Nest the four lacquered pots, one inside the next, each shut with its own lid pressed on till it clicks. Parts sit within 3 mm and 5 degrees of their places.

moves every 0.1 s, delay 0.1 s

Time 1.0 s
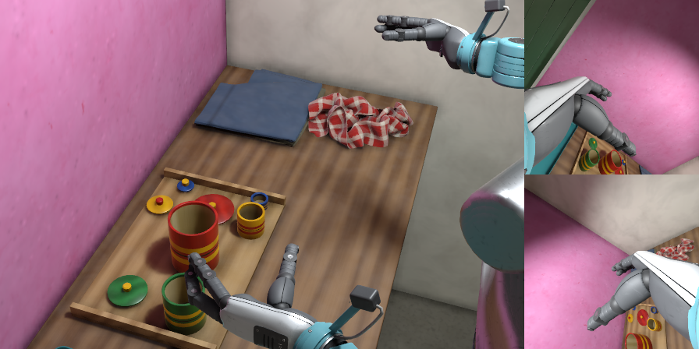C541 R557645512401497511509531595096t515488623i521606624m504606625e660664516 L499656392485505599599497515096t515512623i521394624m504394625e523715310

hold
B500499505
B499495518
B499491535
B498487550
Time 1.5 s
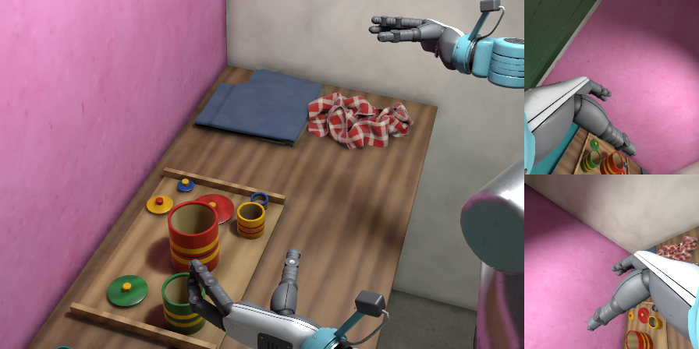C541 R554645511400497507506531595096t515488623i521606624m504606625e657664518 L500656388481505598598497519096t515512623i521394624m504394625e526715308

B498484560
B498483564
B498484562
B498486555
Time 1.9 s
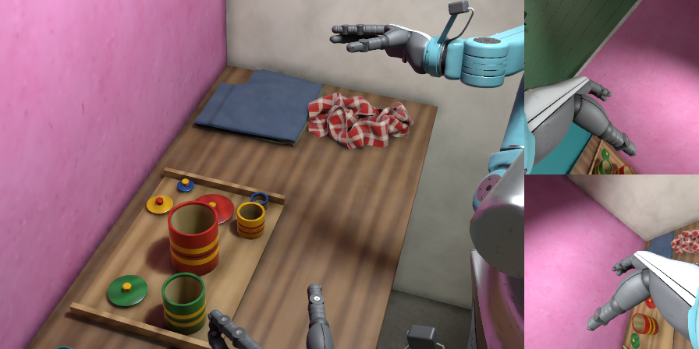C541 R537645502401497489488531594096t515488623i521606624m504606625e639664527 L507656371463505593593497537096t515512623i521394624m504394625e546715298

B499489543
B499493527
B500498510
hold
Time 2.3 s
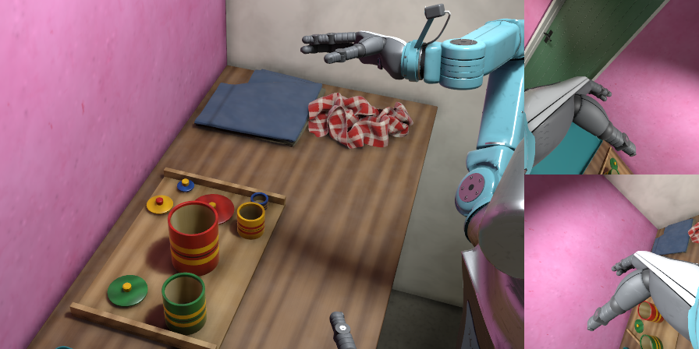C541 R528645494403497477477531592096t515488623i521606624m504606625e623664532 L513656361453505588588497547096t515512623i521394624m504394625e563715292

hold
hold
hold
hold
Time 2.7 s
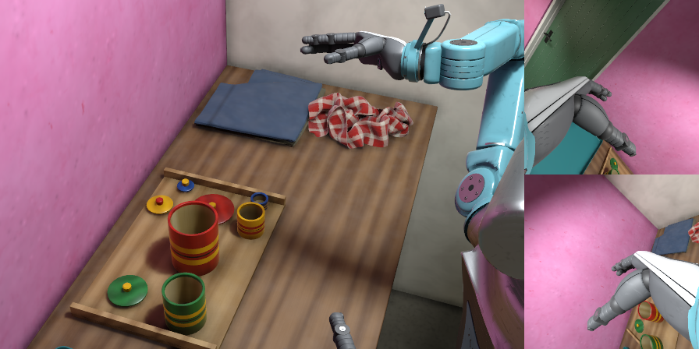C541 R528645494403497477478531592096t515488623i521606624m504606625e623664531 L513656361453505588588497547096t515512623i521394624m504394625e562715292

hold
Rm500498500
Ri498500500m500481499
Ri496500500m500456485
Ri495500500m501445462
Rm502460457
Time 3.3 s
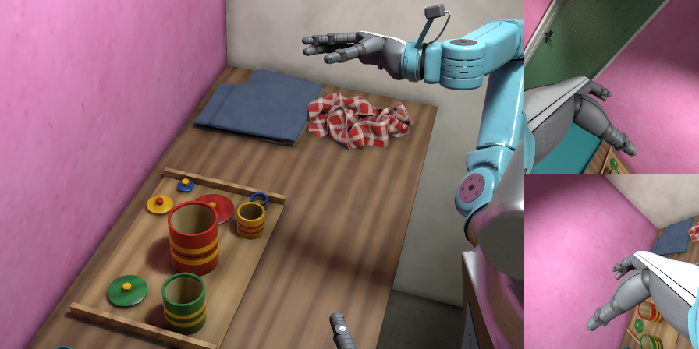C541 R528645494403497477478531592091t515488623i519605624m504583622e623664532 L513656361453505588588497547096t515512623i521394624m504394625e562715292

Ri498500500m502483469
Rm501496487
Rm500499493
hold
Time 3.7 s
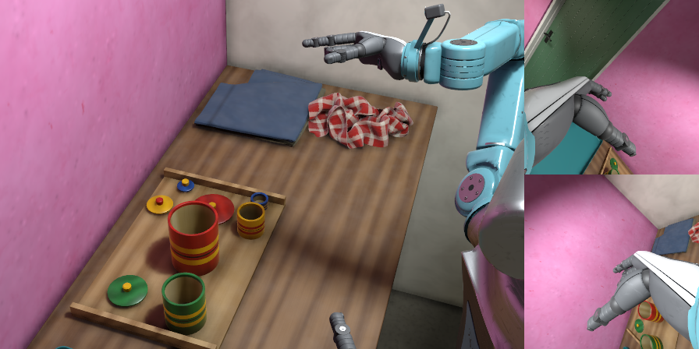C541 R528645494403497477478531592072t515488623i516605624m506544578e623664532 L513656361453505588588497547096t515512623i521394624m504394625e562715292

Rm500500497
R498503499497498499500
R496507498492496498500e499504503
R493511496487493496500e500505503
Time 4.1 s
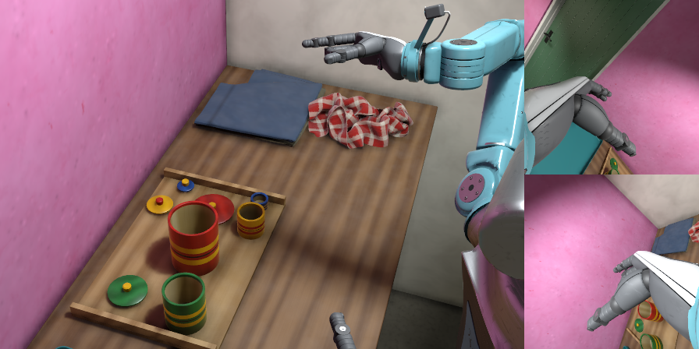C541 R528646494403497476477533592072t515488623i516605624m506544575e623664532 L513656361453505588588497547096t515512623i521394624m504394625e562715292

R492513494482490495500e500508505
R490515491477488494500e498511507
R490515487471486494500e497513508
R490512484464484494500e495516510
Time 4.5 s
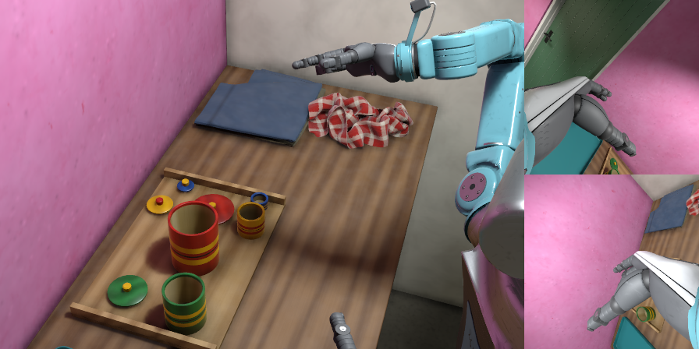C541 R524651491407496465468556576072t515488623i516606624m506544574e623667534 L513656361453505588588497547096t515512623i521394624m504394625e562715292

R491506482458483494500e494518511
R492498482453482495500e493519510
R492489485448482495500e492521511
R492479492443484495500e489523511
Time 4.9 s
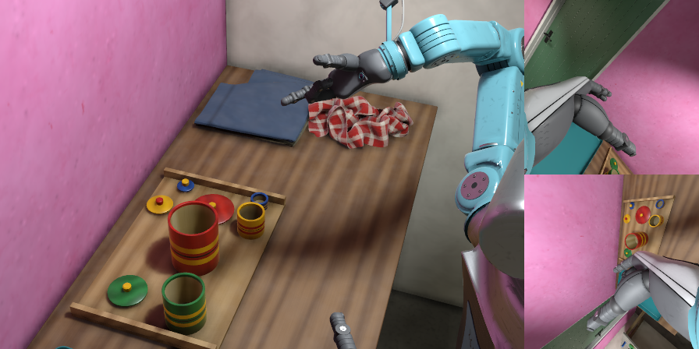C541 R521653483416476451462590522072t515488623i516606624m506544574e621675538 L513656361453505588588497547096t515512623i521394624m504394625e562715292

R490471502438486495500e487524511
R485467516434488495500e485524510
R479467533432490494500e484524509
R473473549430493492500e483524508
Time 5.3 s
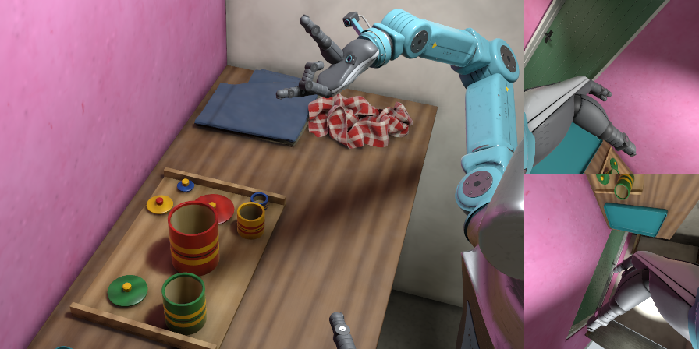C541 R516641484423444471472571436072t515488623i516606624m506544574e615684543 L513656361453505588588497547096t515512623i521394624m504394625e562715292

R465485562430497490500
R459502570431500487500
R454523572432503485500e478518503
R452543570435506482500e477517502
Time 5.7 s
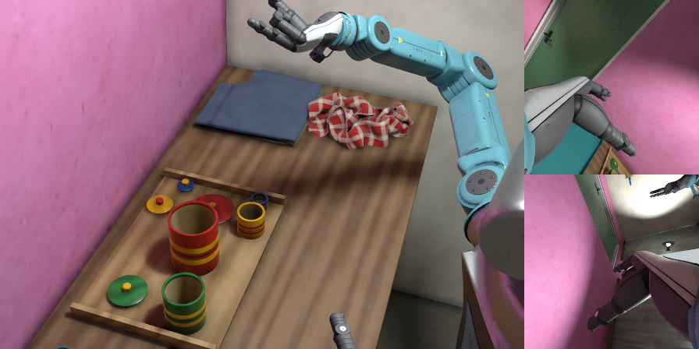C541 R502635511415453524481484403072t515488623i516606624m506544574e607693545 L513656361453505588588497547096t515512623i521394624m504394625e562715292

R453562562439508479500e477516501
R458576550444510477500
R464585536449511475500
R473588523455511474500
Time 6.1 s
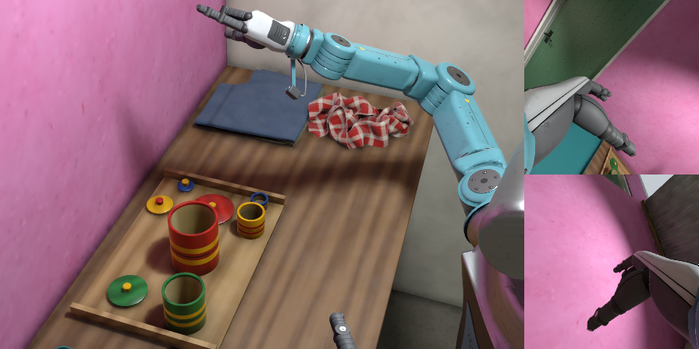C541 R481666541417524550454420461072t515488623i516606624m506544574e595701546 L513656361453505588588497547096t515512623i521394624m504394625e562715292

R482586511461511474500e480509498
R491580502466511474500e483504497 Le501500500
R498570495472510476500e484503497
R502560491477508478500e486504497
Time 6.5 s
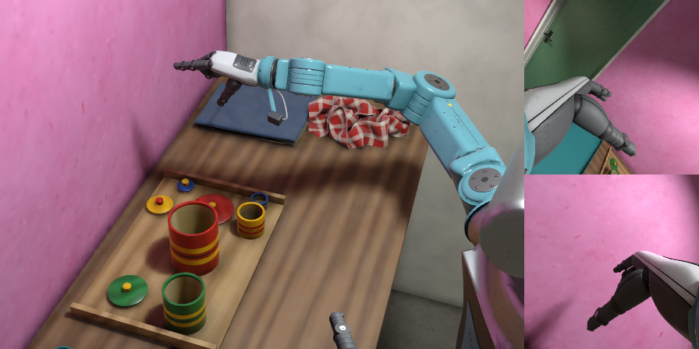C541 R475699544439571535427433509072t515488623i516606624m506544574e589704545 L513656361453505588588497547096t515512623i521394624m504394625e562715292

R505551490481507481500e488503497
R507538491486506484500e489503497
R506527492491504488500e492501498
R504517494494502492500
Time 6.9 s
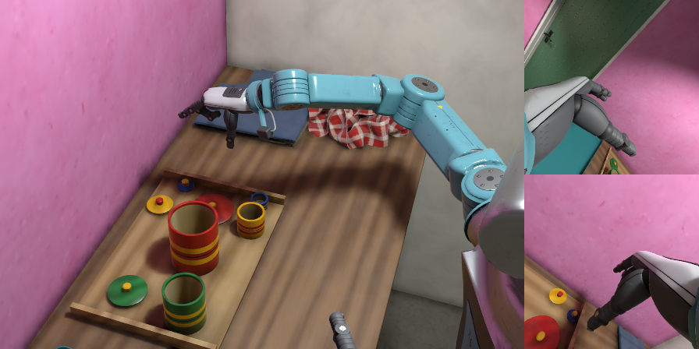C541 R478724539467593515413464534072t515488623i516606624m506544574e583705543 L513656361453505588588497547096t515512623i521394624m504394625e562715292

R502507498
hold
R500500500
hold
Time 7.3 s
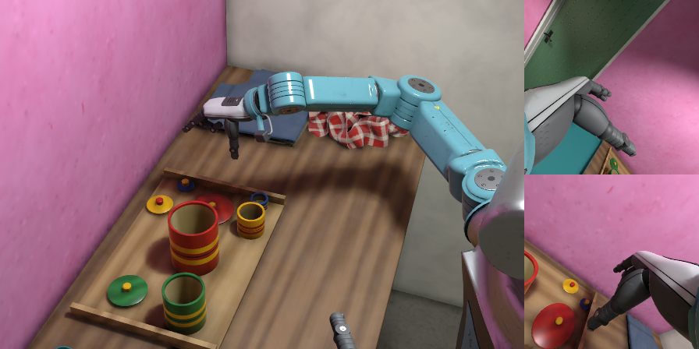C541 R479727538472595512412469536072t515488623i516606624m506544574e583705543 L513656361453505588588497547096t515512623i521394624m504394625e562715292

hold
R498503502t500506501i500495501
R495508504t500511501i500489501
R489518509t500512501i500488501
R482527516t500513500i500487500
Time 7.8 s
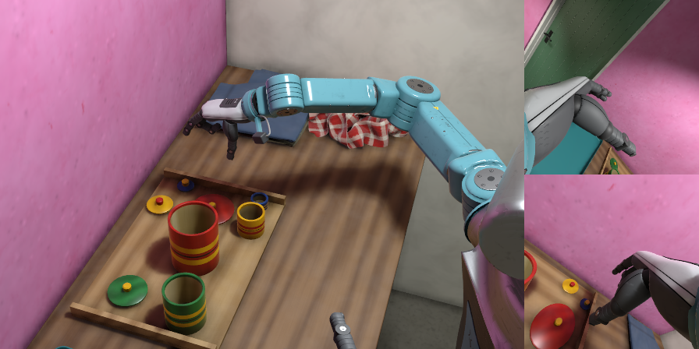C541 R477730540471595512412469536056t515498624i516595625m506544574e582706543 L513656361453505588588497547096t515512623i521394624m504394625e562715292

R478534521499501497500t500512500i500487500
R476536522498501494500t500513500i500487500
R476535521496500491500t500513500i500487500
R478533519495500487500t500511500i500488500
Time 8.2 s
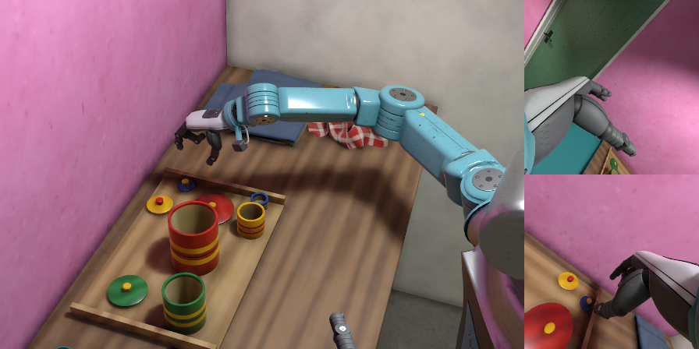C541 R467745549480598508410478538033t515513624i516578625m506544574e572710538 L513656361453505588588497547096t515512623i521394624m504394625e562715292

R483529514495500487500t500509500i500488500
R488524509495500488500t500509500i500496500
R494516505497500492500t500508500i500496500
R497508501499500496500t500502499i500495499
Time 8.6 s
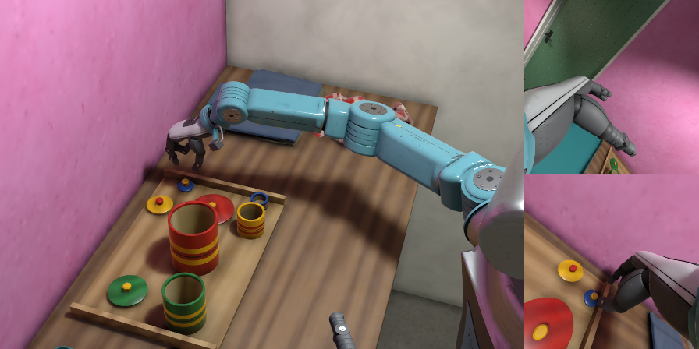C541 R463755553496600501408495539018t515523625i516569625m506544574e560712531 L512656361453505588588497547096t515512623i521394624m504394625e562715292

R500503501t501512497i502483496m500500497
Rt500501500i500499500m500500499
R500500500t501510498i501494498m500500499
Rt499497501i498507502m500500502
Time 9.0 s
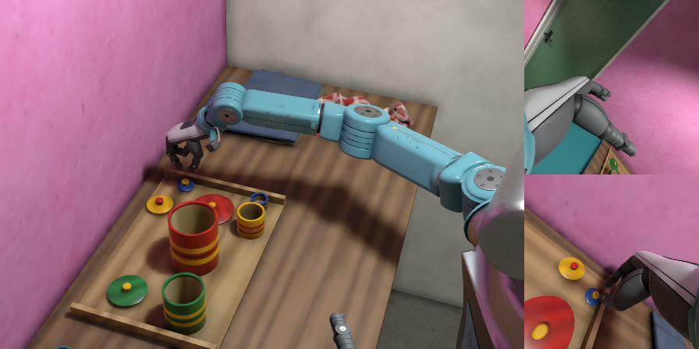C541 R463757553498600501408497539007t516530623i517561624m506544573e557712529 L513656361453505588588497547096t515512623i521394624m504394625e562715292

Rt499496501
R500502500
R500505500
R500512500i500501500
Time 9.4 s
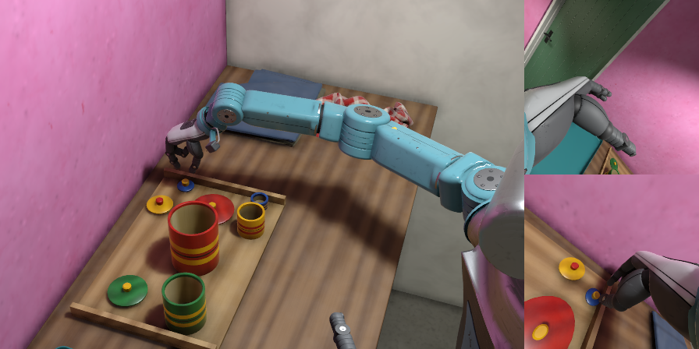C541 R463757553498600501408497539012t515527624i515565625m506544574e557713529 L513656361453505588588497547096t515512623i521394624m504394625e562715292

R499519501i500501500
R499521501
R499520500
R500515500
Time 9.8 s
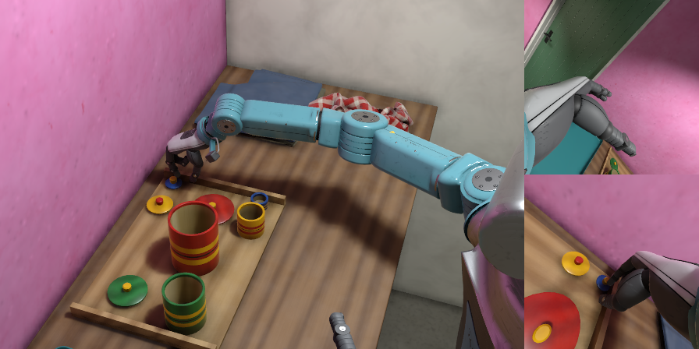C541 R462764554498600501408497539013t515527624i515566625m506544575e557715528 L512656361453505588588497547096t515512623i521394624m504394625e562715292

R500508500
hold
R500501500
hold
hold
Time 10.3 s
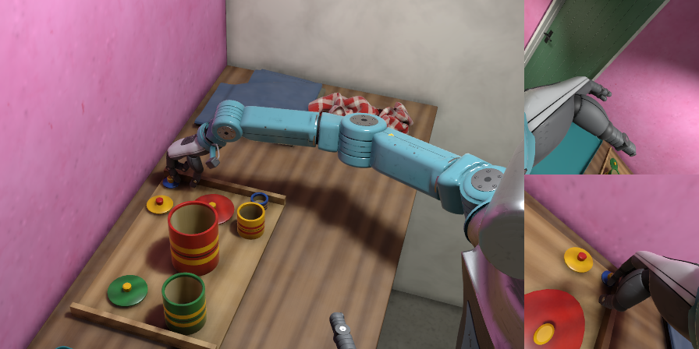C541 R462768553498600501408497539013t515527624i515566625m506544575e556717528 L513656361453505588588497547096t515512623i521394624m504394625e562715292

R500499500
R500494500
R500488500
R500482500e501489503
R500479500
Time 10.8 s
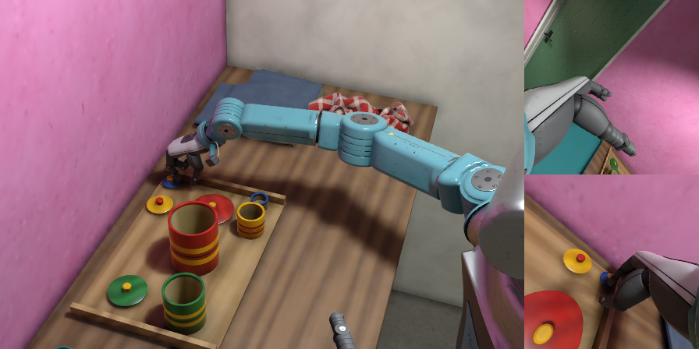C541 R462765553498600501408497539013t515527624i515566625m506544575e556716528 L513656361453505588588497547096t515512623i521394624m504394625e562715292

R500484500
R500493500
R500498500
hold
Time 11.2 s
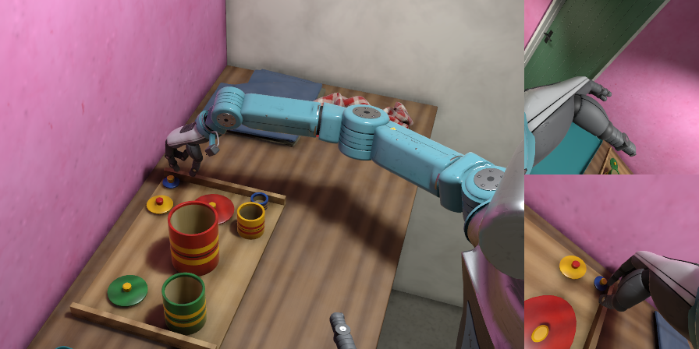C541 R462759553498600501408497539013t515527624i515566625m506544575e557713529 L513656361453505588588497547096t515512623i521394624m504394625e562715292

hold
hold
B504499500
B513495500
B521492500
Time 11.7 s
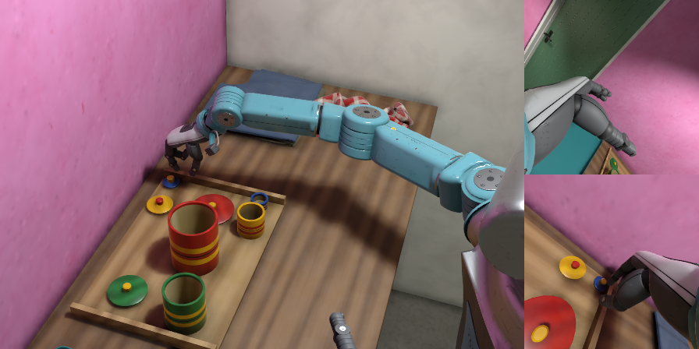C541 R462759554497600501408497539013t515527624i515566625m506544575e556713529 L512656361453505588588497547096t515512623i521394624m504394625e562715292

B522491500
B513495500
hold
hold
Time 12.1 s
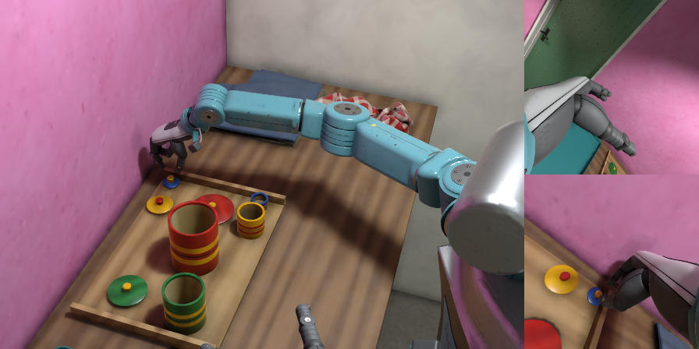C541 R453760557498600501408498539013t515527624i515566625m506544575e548713532 L503657365453506588588497547096t515512623i521394624m504394625e553715295

hold
hold
hold
hold
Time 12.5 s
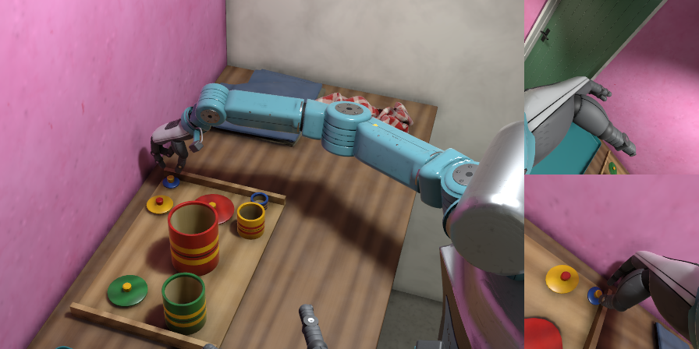C541 R454759556498600501408497539013t515527624i515566625m506544575e548713531 L504656364453505588588497547096t515512623i521394624m504394625e554715295

hold
hold
R500502500
R500505500
R499511500
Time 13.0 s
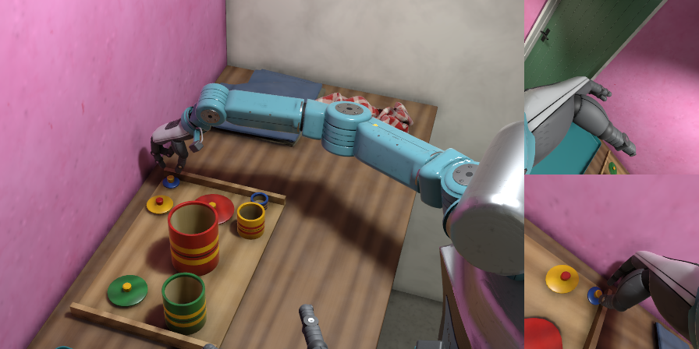C541 R454759556498600501408497539013t515527624i515566625m506544575e548713531 L504656364453505588588497547096t515512623i521394624m504394625e554715295

R499515501
R499516501
R500514500
R500509500
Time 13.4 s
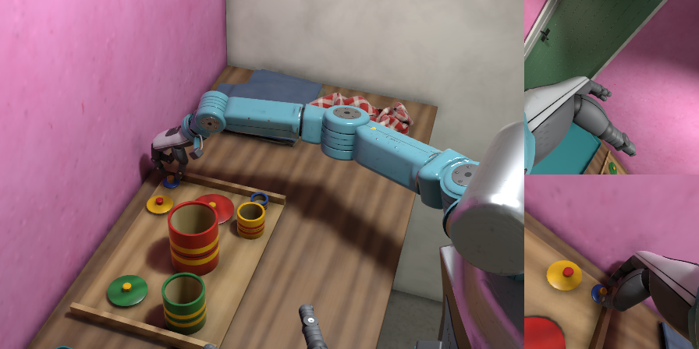C541 R454765556498600501408497539013t515527624i515566625m506544575e548715530 L504656364453505588588497547096t515512623i521394624m504394625e554715295

R500505500
hold
hold
hold
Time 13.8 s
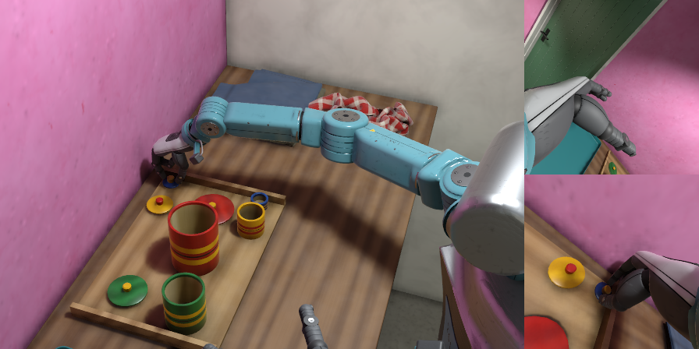C541 R454768556498600501408497539013t515527624i515566625m506544575e548716530 L504656364453505588588497547096t515512623i521394624m504394625e554715295

Rt500505500i500495500
hold
Rt500505500i500495500
Rt500504500i500495500
Rt500504500i501495500
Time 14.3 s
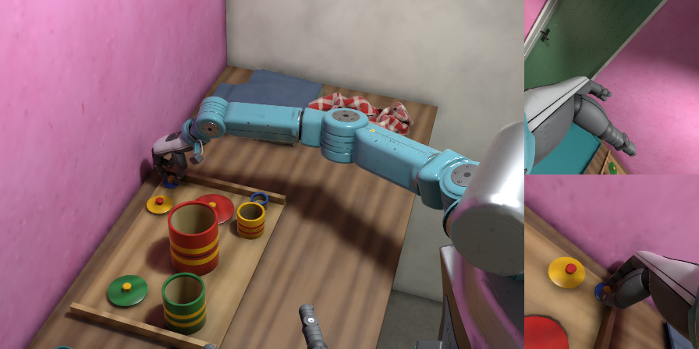C541 R454767556498600501408497539006t515531624i515561626m506544574e548716530 L504656364453505588588497547096t515512623i521394624m504394625e554715295

Rt501503499i501496499m500500499
R500501500t501506498i501494497m500500497
hold
R500497500t501508498i501493498m500500497
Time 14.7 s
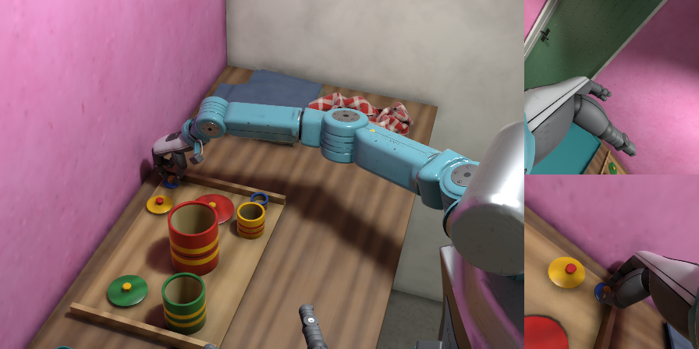C541 R454768556498600501408497539005t515532624i516560625m506544573e548716530 L504656364453505588588497547096t515512623i521394624m504394625e554715295

R501491500m500500497
R507483498m500500497
R518478494500499500500
R531477490499498500500m500500497
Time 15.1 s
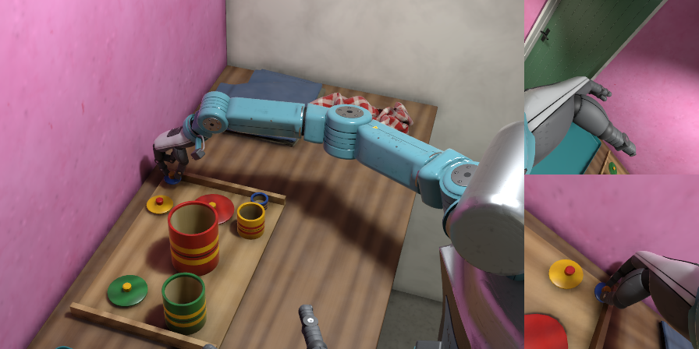C541 R456763556497600502408497538004t515532624i516560625m506544569e549715532 L504656364453505588588497547096t515512623i521394624m504394625e554715295

R541481486499497500500
R545485484
R547489483500498499500m500500497
R548492483499497499500
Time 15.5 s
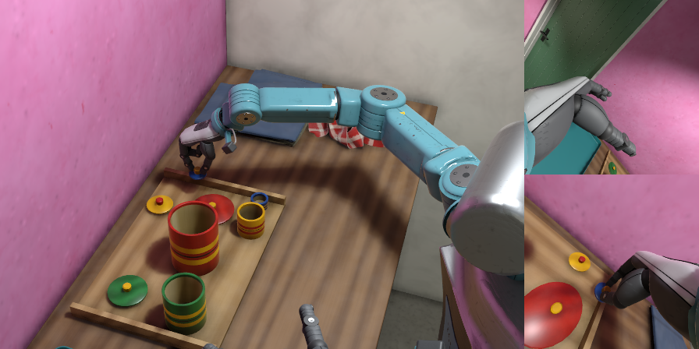C541 R472755550497600502407496536004t515532624i516560625m506544567e567711543 L504656364453505588588497547096t515512623i521394624m504394625e554715295

R549495483499497499500
R549497483499497499500
R548500483499497499500
R543504485
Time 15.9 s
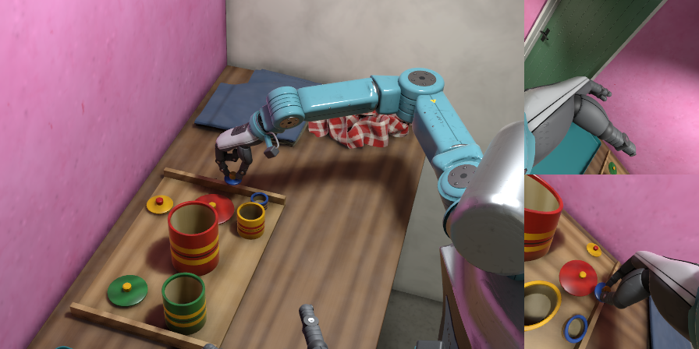C541 R493753542497600502405497532004t515532624i516560625m506544564e587704548 L504656364453505588588497547096t515512623i521394624m504394625e554715295

R534509488499498499500e530489500
R522510493e520496500
R509507497499499500500
R503503499
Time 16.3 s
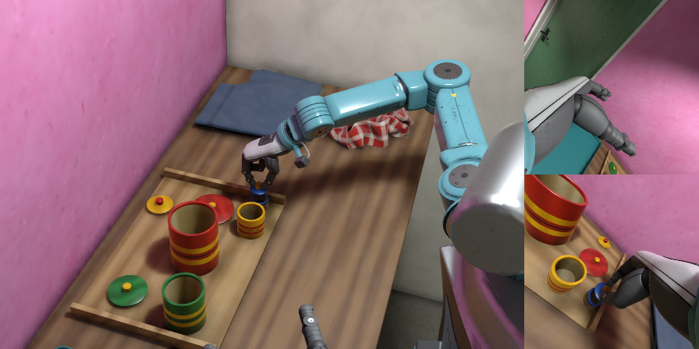C541 R505756538497600501404497529004t515532624i516560625m506544564e600699549 L504656364453505588588497547096t515512623i521394624m504394625e554715295

hold
hold
hold
R499507502
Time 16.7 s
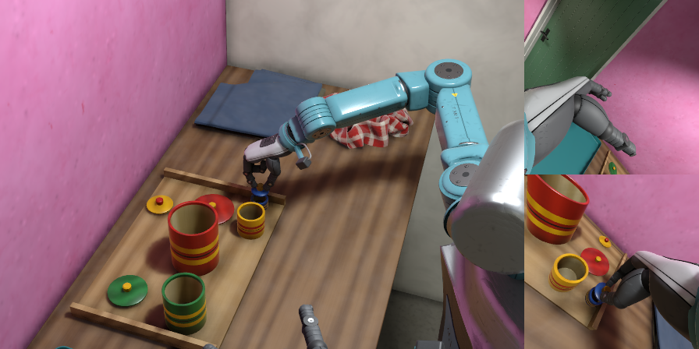C541 R506756538497600500404497529004t515532624i516560625m506544564e601699549 L504656364453505588588497547096t515512623i521394624m504394625e554715295

R498514502
R498515502
R499511501
R500510500
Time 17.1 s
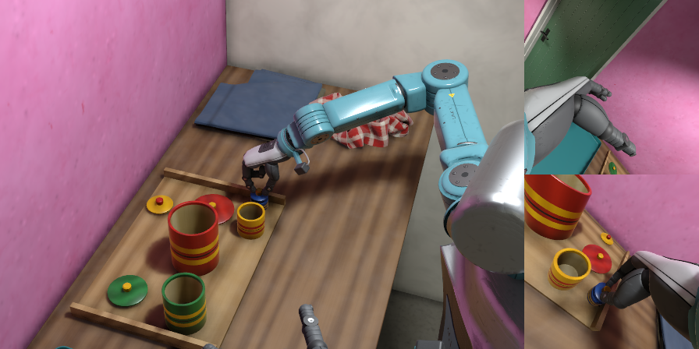C541 R505761539498600500404498529004t515532624i516560625m506544564e599700549 L504656364453505588588497547096t515512623i521394624m504394625e554715295

R501511499
R501512499
R502514500
R501515500
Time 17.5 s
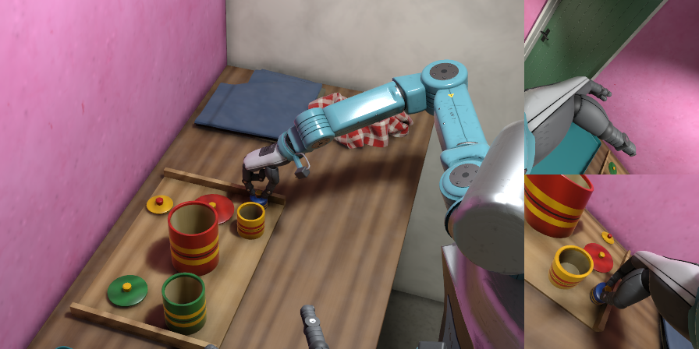C541 R505763538496600500404496529004t515533624i516560626m506544564e599700549 L505656364453505588588497547096t515512623i521394624m504394625e554715295

R501514500
R501509500
R501503500
R500496500
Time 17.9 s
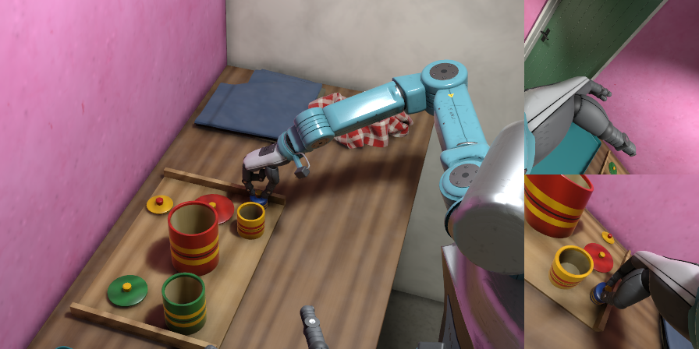C541 R505763538497600500404497529004t515533624i516560626m506544564e599700549 L504656364453505588588497547096t515512623i521394624m504394625e554715295

R500489500
R500484500
R500485500
R500490501
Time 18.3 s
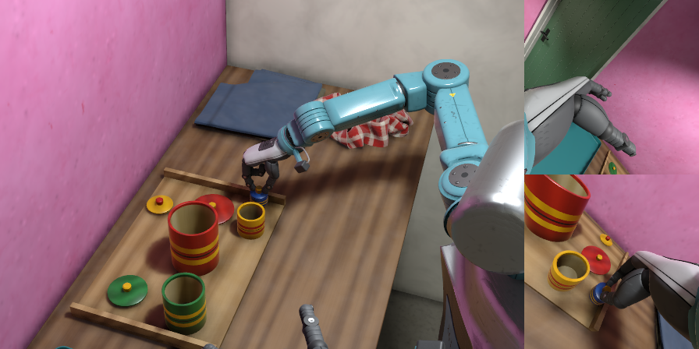C541 R505758538498600500404498529004t515533624i516560626m506544564e600699549 L504656364453505588588497547096t515512623i521394624m504394625e554715295

R500494501
R500497500
hold
hold
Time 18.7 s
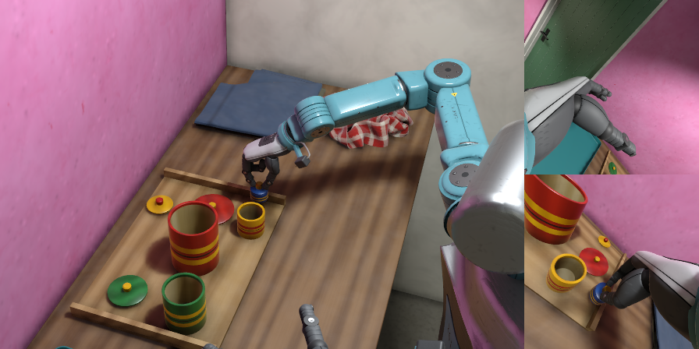C541 R505756539497600500404497529004t515533624i516560626m506544564e600699549 L504656364453505588588497547096t515512623i521394624m504394625e554715295

hold
R500497500
R500492500
R500485499
R500479497
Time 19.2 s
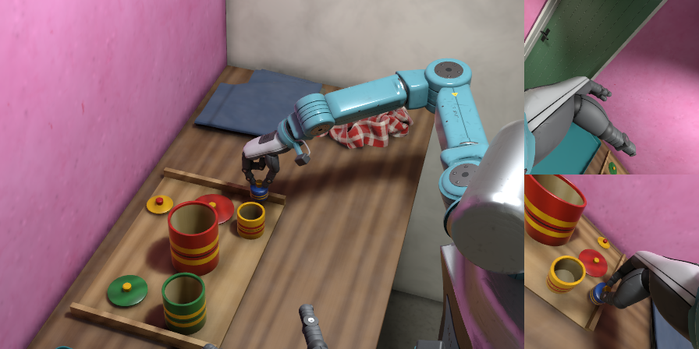C541 R505754538497600500404497529004t515533624i516560626m506544564e600699549 L504656364453505588588497547096t515512623i521394624m504394625e554715295

R499474493500501500500
R497471490501502500500
R496475485500503500500
R496482481500503499500
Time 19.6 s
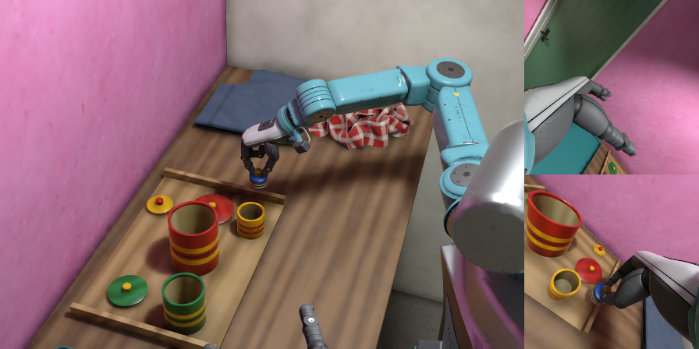C541 R504742534497600501405497532004t515533624i516560626m506544564e598699549 L504656364453505588588497547096t515512623i521394624m504394625e554715295

R495489478500503499500
R494496475500503500500
R494504475500503500500
R495511477500503500500
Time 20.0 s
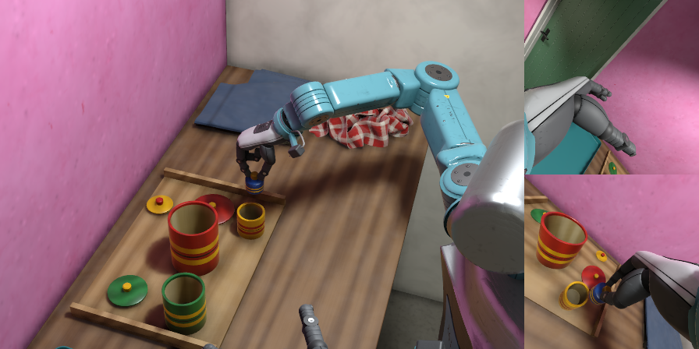C541 R502739526498600501407497535004t515533624i516560626m506544564e593700549 L504656364453505588588497547096t515512623i521394624m504394625e554715295

R496514483
R498514490500502500500
R499510495
R500505498
